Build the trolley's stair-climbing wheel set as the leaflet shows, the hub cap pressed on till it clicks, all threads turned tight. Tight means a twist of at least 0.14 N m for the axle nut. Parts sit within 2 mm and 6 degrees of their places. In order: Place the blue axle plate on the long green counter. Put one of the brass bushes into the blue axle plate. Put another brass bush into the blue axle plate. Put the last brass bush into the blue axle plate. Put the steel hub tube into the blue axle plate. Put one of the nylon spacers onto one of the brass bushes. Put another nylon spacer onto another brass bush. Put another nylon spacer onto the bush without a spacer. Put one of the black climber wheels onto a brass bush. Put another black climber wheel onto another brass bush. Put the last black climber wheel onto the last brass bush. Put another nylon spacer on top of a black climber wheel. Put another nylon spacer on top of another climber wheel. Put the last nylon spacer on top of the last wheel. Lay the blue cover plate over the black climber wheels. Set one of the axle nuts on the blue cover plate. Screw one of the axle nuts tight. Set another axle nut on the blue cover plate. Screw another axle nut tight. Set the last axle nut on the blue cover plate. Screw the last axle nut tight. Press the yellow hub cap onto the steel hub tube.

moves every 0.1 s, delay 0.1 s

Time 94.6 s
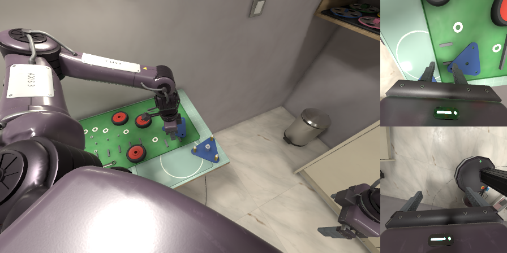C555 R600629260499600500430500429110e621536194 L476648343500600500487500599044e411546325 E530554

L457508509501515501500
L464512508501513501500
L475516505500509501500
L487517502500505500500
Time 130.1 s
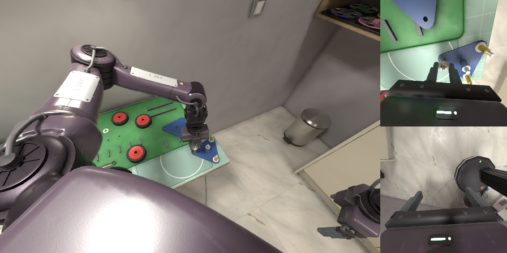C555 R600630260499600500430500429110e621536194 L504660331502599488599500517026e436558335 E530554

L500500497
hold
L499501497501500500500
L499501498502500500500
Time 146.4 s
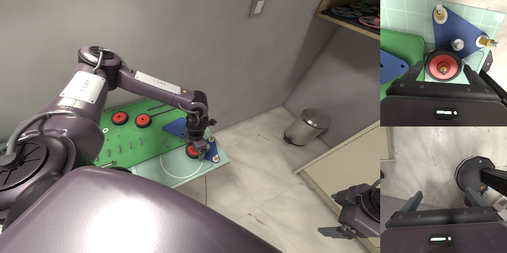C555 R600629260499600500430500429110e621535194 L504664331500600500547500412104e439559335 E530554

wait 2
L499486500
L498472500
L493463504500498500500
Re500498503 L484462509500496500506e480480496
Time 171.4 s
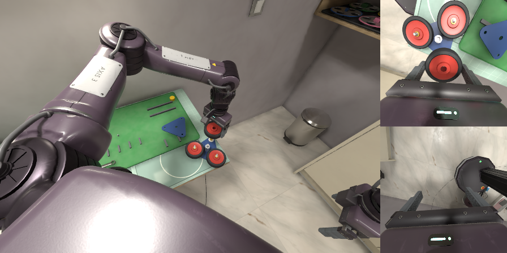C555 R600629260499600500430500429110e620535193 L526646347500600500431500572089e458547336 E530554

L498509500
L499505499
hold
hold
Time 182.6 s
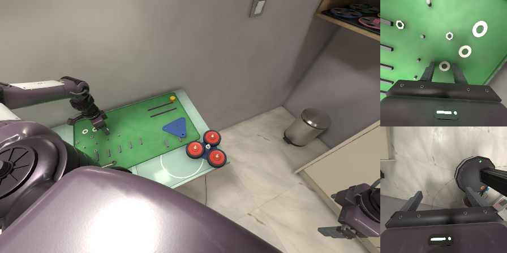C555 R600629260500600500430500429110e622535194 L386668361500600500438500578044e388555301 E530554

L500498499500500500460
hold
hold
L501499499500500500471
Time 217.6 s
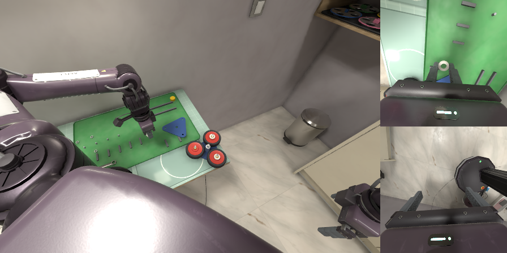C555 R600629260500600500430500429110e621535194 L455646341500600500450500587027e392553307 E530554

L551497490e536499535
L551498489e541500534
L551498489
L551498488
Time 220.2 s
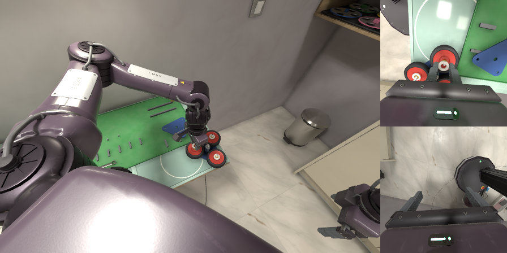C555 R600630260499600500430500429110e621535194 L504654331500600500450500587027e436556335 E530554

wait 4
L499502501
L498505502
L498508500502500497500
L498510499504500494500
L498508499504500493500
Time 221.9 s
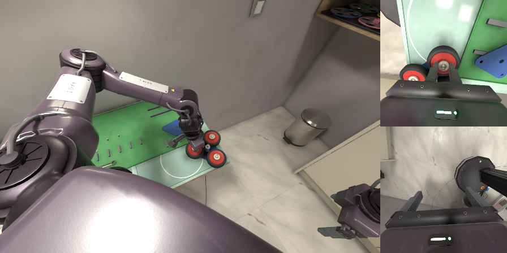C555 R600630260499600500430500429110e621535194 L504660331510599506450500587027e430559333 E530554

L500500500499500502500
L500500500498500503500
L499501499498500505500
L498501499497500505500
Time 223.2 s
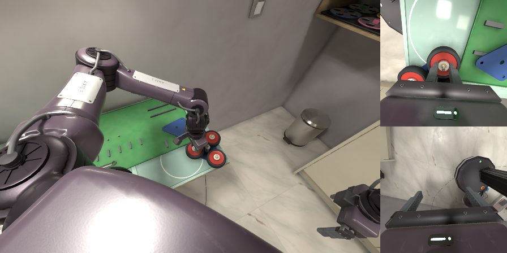C555 R600630260499600500430500429110e621536194 L504662331500600500451500587027e438560335 E530554

hold
hold
hold
hold
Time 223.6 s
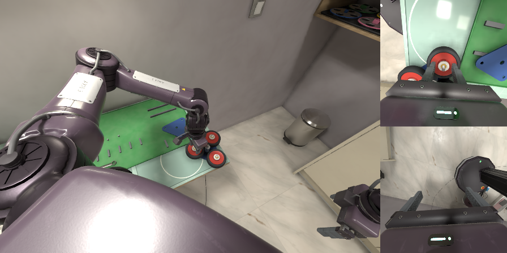C555 R600630260499600500430500429110e621536194 L504662331500600500451500587041e438560335 E530554

hold
L499490500
L499480500
L499473499
L499471499
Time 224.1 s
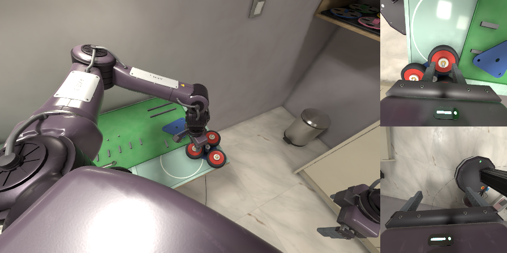C555 R600630260499600500430500429110e621536194 L504656331500600500450500587041e437558335 E530554

L499475499
L499483499
L499491499
L499497500
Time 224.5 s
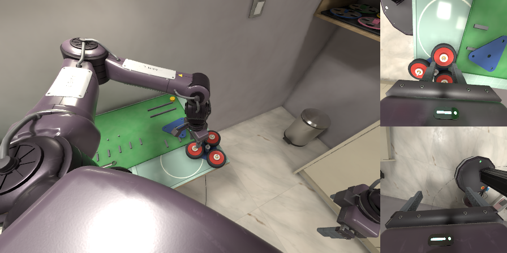C555 R600630260499600500430500429110e621536194 L504647331500600500451500587041e434554335 E530554

hold
hold
B500500501
B501499507
B503498518
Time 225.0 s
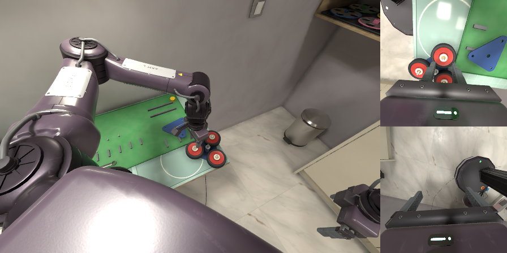C555 R600630260499600500430500429110e621536194 L504646331500600500451500587041e435553335 E530554

B506496531
B508494543
B510493554
B511493562
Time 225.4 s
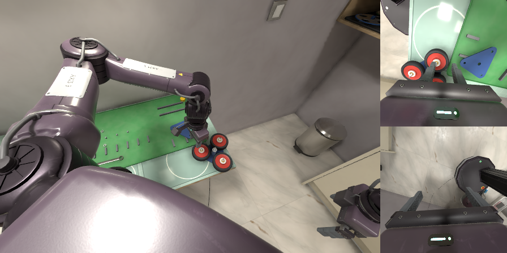C555 R600630260499600500430500429110e620535191 L504646331500600500451500587041e436553336 E530554

B513492568
B513491571
B513491573
B513491573
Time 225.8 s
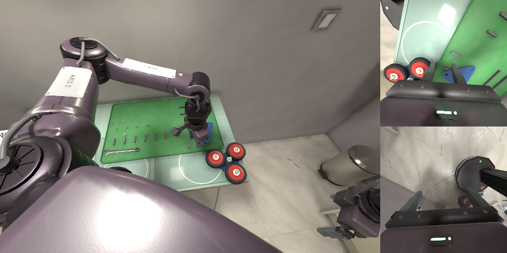C555 R600630260499600500430500429110e619535190 L504647331500600500450500587041e437553336 E530554

B513492570
B512492563
B510493555
B508494547
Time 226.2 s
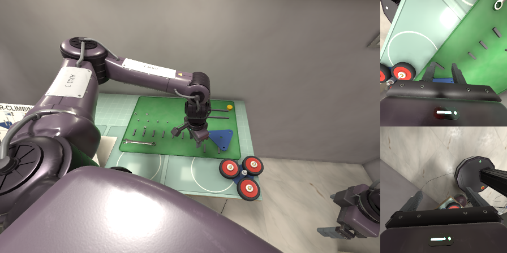C555 R600630260499600500430500429110e620535191 L504647331500600500450500587041e436553335 E530554

B506496536
B504497523
B502499510
hold
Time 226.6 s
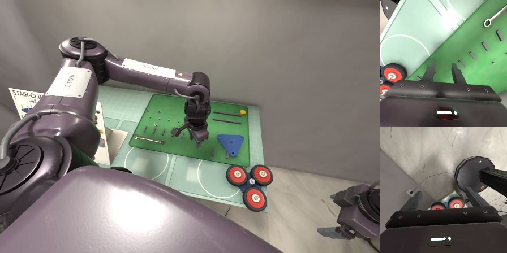C555 R600630260499600500430500429110e621535193 L504646331500600500451500587041e435553334 E530554

hold
hold
hold
R493502512500499500500e502499518 L507500503500504500525e510495502
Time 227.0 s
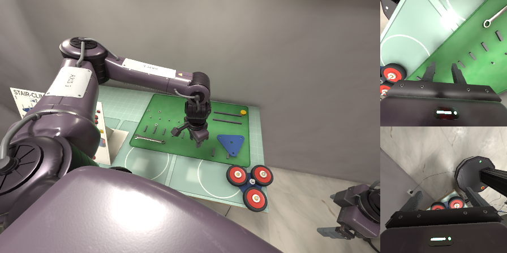C555 R600630260499600500430500429110e621536194 L504646331500600500451500587041e434553335 E530554

R487505525500499500460e502497536 L514500507500509500500e519490504
R483508535500498500460 L518500510500512500500e522492504
R479509542500497500460 L519500511500515500500e523496503
R476510545500497500460 L521500511500518500500
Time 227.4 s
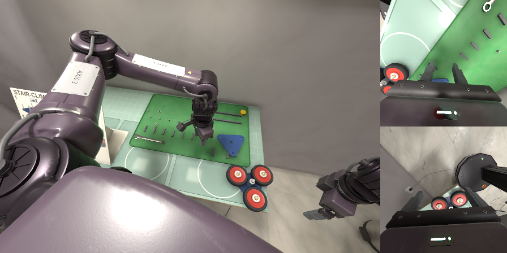C555 R594633272499600500432499427099e621534207 L510647335500600500464500593052e441550336 E530554

R475510545501496500460 L523500512500520499500
R476509544501496500473 L523499511500520499500
R477509544501496500500 L522499510501520500500
R477510545501496500500e476506549 L522500510501521500500
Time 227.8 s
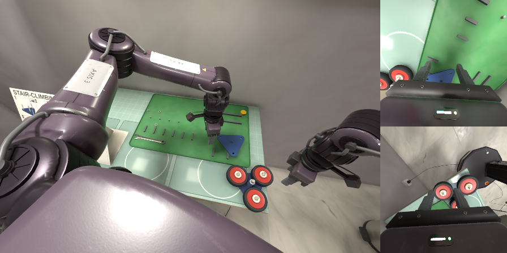C555 R584638293499600500436499423050e616533232 L521647340500600499494501600066e451549336 E530554

R477510545500496500500e472506547 L522502511500521500500
R477509545500496500500 L521503511500521500500
R477510544501496500500 L521504510500520499500
R478512542501496500500 L518508509501518499500
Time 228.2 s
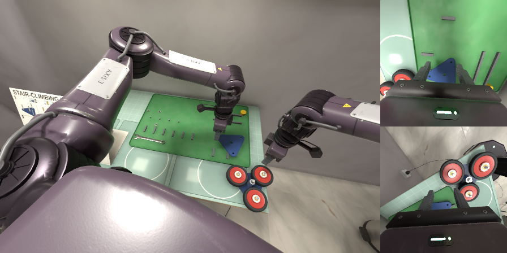C555 R574643313499600499441499419050e604537252 L531648345500600499526501596066e462549335 E530554

R480514539501496500500 L514513506501516500500
R483519532501497499500 L511514504500513500500e521506496
R488524524501498499500 L508514503500510500500e519504495
R493524513 L505513502501508500500e514507496
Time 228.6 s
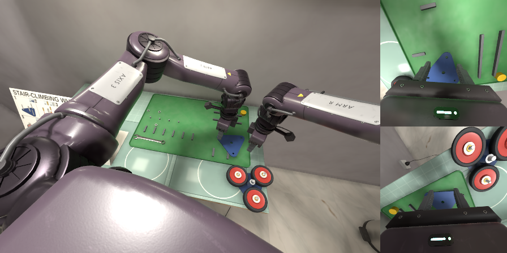C555 R565651329500600499445499416050e590544266 L537654348500600499548501588066e472551333 E530554

R498520504501499500500 L503511500501506499500e508507498
R501511500 L501506499e505504499
R501503499 Le503504500
hold
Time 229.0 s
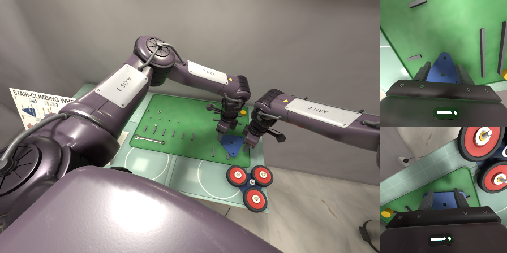C555 R564659332500600500446500416050e584551270 L538659348500600500554500584066e475552332 E530554

hold
hold
hold
R500499497
hold
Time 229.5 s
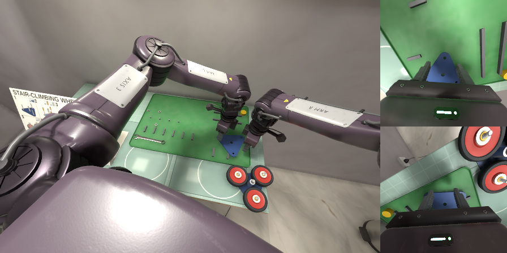C555 R564658332500600500446500416050e584551270 L538658349500600500554500584066e474552332 E530554

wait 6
L500499498
hold
L500499498
hold
hold
R498508500 L498509500
R496517501 L497518501500501501500
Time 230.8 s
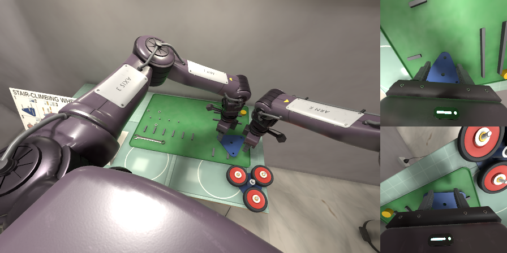C555 R564658332500600500446500416050e585550270 L538658348500600500554500584066e474552332 E530554

R496520501 L497521501
R498518501 L500518500
R499514499 L499514499
R500509498 L499508499
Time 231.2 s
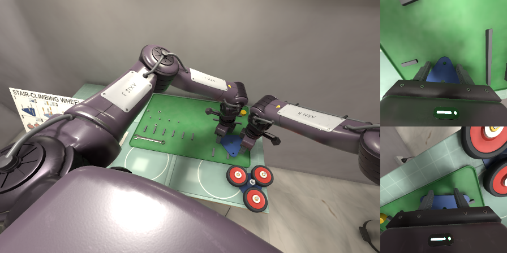C555 R563666333500600500446500416050e581557271 L538667349500600500554501584066e477558331 E530554

R500504498
L500500499
hold
hold
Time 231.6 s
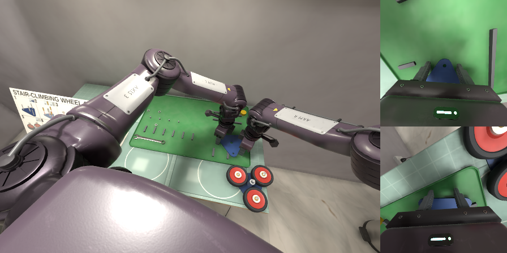C555 R563669333500600500446500416050e580559272 L538669349500600500554500584065e477559331 E530554

hold
Le501508499
hold
L499500498500500500485e499511499
R501499499
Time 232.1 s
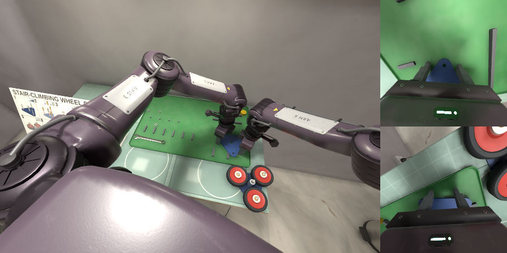C555 R563669333500600500446500416050e580558272 L538669349500600500554500584066e477561331 E530554

L499500499
hold
hold
hold
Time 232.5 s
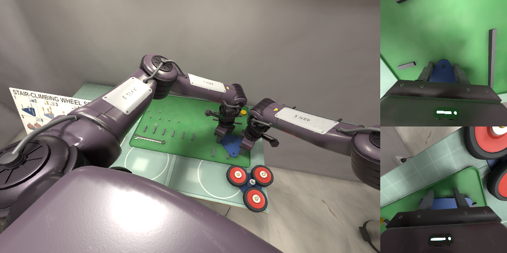C555 R563669333500600500446500416050e580558272 L538669349500600500554500584052e476562331 E530554

hold
R499499499
R498499500
R498499500500501500500
R498499499
R497499500 L500500498
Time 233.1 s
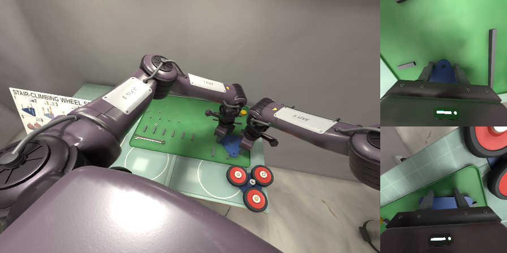C555 R563669334500600500446500416050e580559272 L538669349500600500554500584052e476562331 E530554

L501500497
R496499501 L502500496
R495499501 L503500496
hold
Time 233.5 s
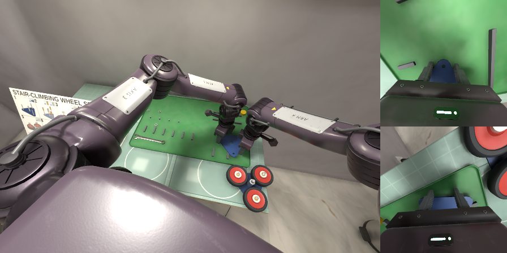C555 R563669334500600500446500416050e579559272 L538669350499600500554500584052e476562331 E530554

hold
R495490501501500501500 L503490496
R495480501 L503480496500500499500
R496473502503500501500 L504473496501500498500
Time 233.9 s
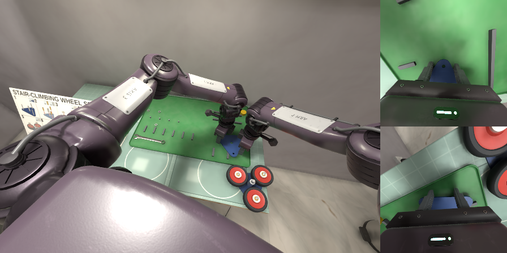C555 R562668334501600499446500416050e579558272 L537668349499600500554500584052e475562331 E530554

R496472500 L504471494501500498500
R495472497504500501500 L503471491502500499500
R493475493505501501500 L501473488503500499500
R489484486505501501500 L497481481503500498500
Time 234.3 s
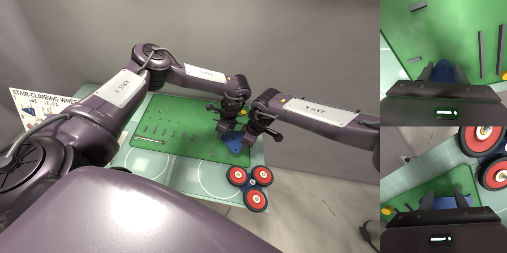C555 R562657333501600502446503416050e585550270 L537657348499600504554498584052e472556333 E530554

R486493480505500501500 L494490474503500498500
R485496478e512495492 L493495472502501498500e490496503
R485497479502500501500 L493497474
R487498483 L495498477
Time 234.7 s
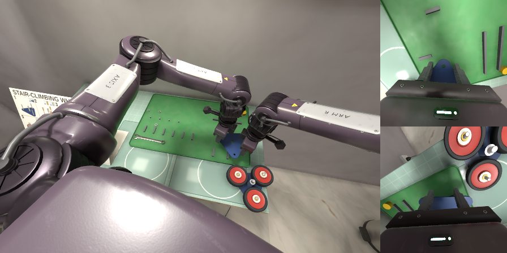C555 R558653325502600508446507416050e592547265 L533652340500600509554492584052e466553334 E530554

R489498488 L497498482
R493498494 L500498489
R495498499 L503498493
hold
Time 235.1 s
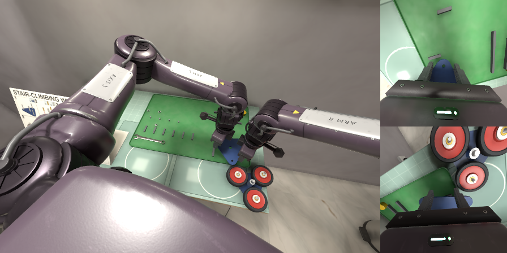C555 R555653319502600508446508416050e594546263 L530652334500600509554492584052e464553335 E530554

hold
hold
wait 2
B497497500
B489488500
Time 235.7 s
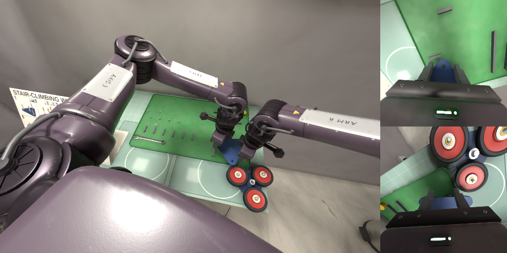C555 R555653318502600508446507416050e594546263 L530652334500600509554493584052e464553335 E530554

B478477499
B469468499
B466464498
L505496493 B468466498
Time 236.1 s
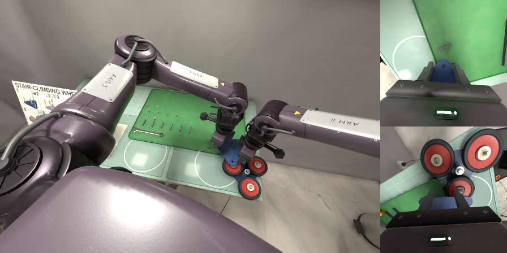C555 R555653317502600507446507416050e594546264 L530652333500600509554493584052e463553336 E530554

B475474499
B486486500
hold
hold
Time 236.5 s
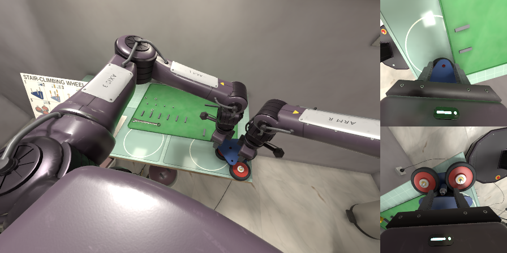C554 R555653320501600508446508416050e593547266 L530652336499600510554492584052e463553338 E530554

hold
hold
hold
hold
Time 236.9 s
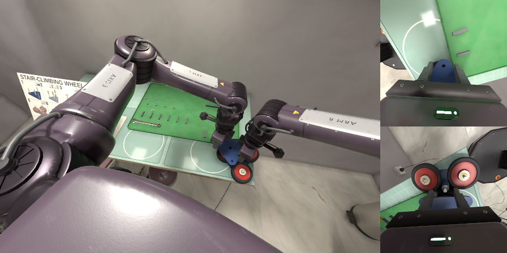C555 R555653318502600507446507416050e595546262 L530653334500600509554493584052e464553334 E530554

hold
hold
hold
hold
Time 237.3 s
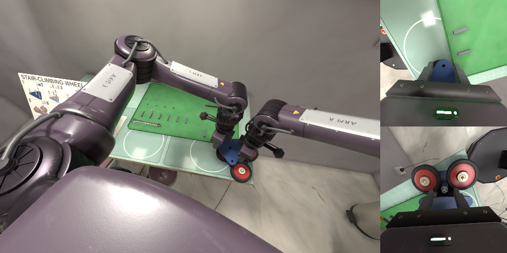C555 R555653319502600508446507416050e594546263 L530652334500600509554493584052e464553335 E530554

R505495497501499501500 L512495490500499499500
R515493492501498501500 L521493484500498499500
R520493489501497502500 L527493481499497498500
R520495490502496502500 L527495482499497498500
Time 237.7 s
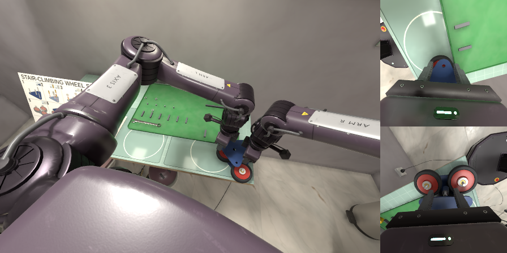C555 R560652316502600507448507415050e598545261 L535651331499600509552492585052e468553334 E530554

R513501494 L520501487
R504507497501499501500 L512506491499499498500
R498508501 L506507495
R496506502 L504506497
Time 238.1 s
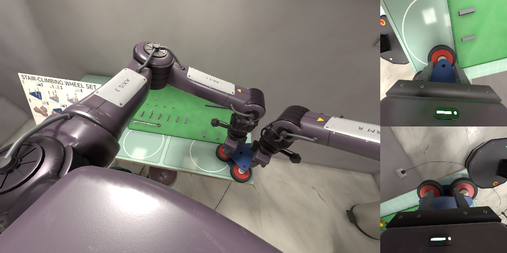C555 R566654313501600508450507413050e602545256 L541653327499600509549493587052e474555332 E530554

R496502502
L504499496
R496498501
hold
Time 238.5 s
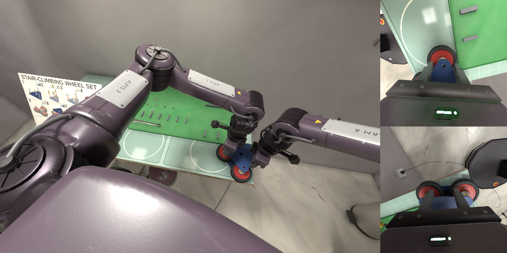C555 R567656313501600508451507413050e602546256 L541655327499600509549493587052e475556332 E530554

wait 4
R496499501501499501500 L503498496
R495500500 L503500495
R495501500 L503501495
R496502501 L504502496
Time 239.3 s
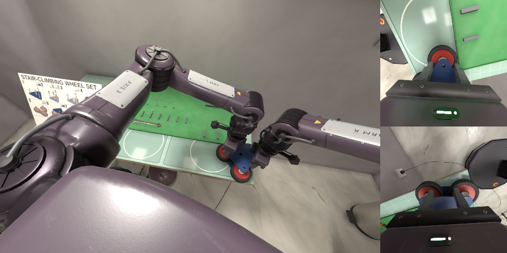C555 R566656313501600508451507413050e602547256 L541656327499600509549493587052e475557332 E530554

R496503502 L504502496
R495503502 L503502496
L504501497
R496499502 L504499497
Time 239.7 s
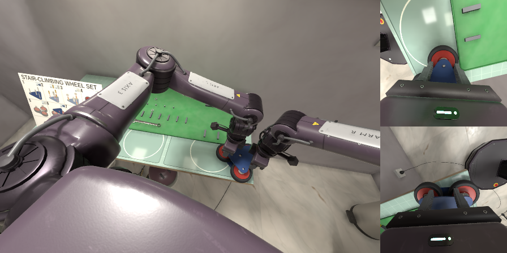C555 R566658313501600508451507413050e602548257 L541657327499600509549493587052e475558332 E530554

hold
hold
R496501502 L504500497
R496504502 L504503497
R496504502e497503503 L504504496
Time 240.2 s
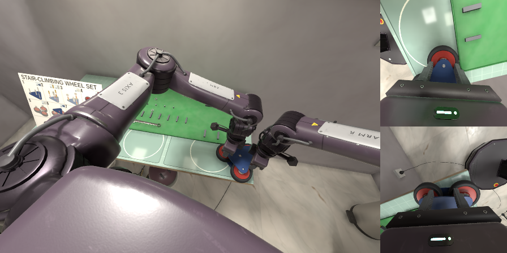C555 R566659313501600508451507413050e602549257 L541658327499600509549493587052e475558332 E530554

R496503502e497502503 L504503496
R496501502e498502502 L504501497
R496500502e498502502 L504500497
hold
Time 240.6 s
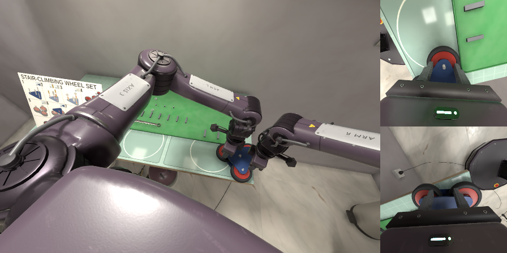C555 R567661313501600508451507413050e601549257 L541660327499600509549493587052e476559331 E530554

L504499497500500499500
hold
hold
R497499501 L502499497499500498514
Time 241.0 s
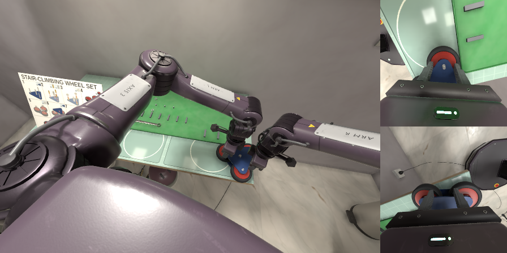C555 R567661313501600508451507413050e601549258 L541660327499600509549493587052e476560331 E530554

R499499500 L500499498
R501499499 L499499499
R502499498 L497499500
R502500497 L497499501
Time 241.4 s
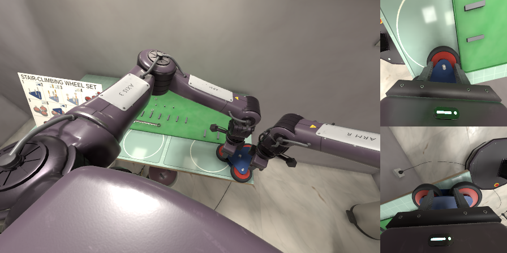C555 R567661313500600508451507413050e602549257 L541660327500600508549493587052e475560332 E530554

hold
R501499498
hold
hold
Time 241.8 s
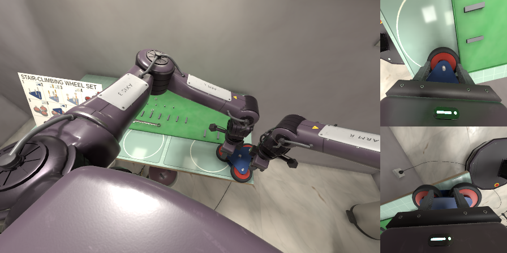C555 R567661312500600509451508413050e603549256 L540660327500600508549493587066e474560332 E530554

L499499499
hold
R499498499499500500500 L499497499
R499487498495500500500 L499486498496500500500e500491501
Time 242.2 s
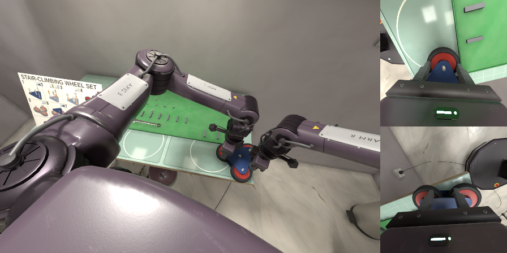C555 R568661312500600508451507413050e603549256 L540660327500600508549493587066e474560332 E530554

R500475497492500500500 L499475497492500500500
R503465492494502500500 L499472498494500500500
R508461484498505500500 L499476498e499486501
R516467473500509500500 L499486498e502488500
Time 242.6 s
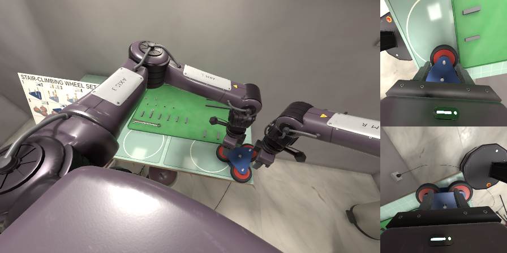C555 R569649309500600500449500414050e602544255 L540651326500600500549500587066e472555333 E530554

R523477464500512500500 L500495498
R526484461500514500500
R526487460499515500500
R525488460499516500500e519496456
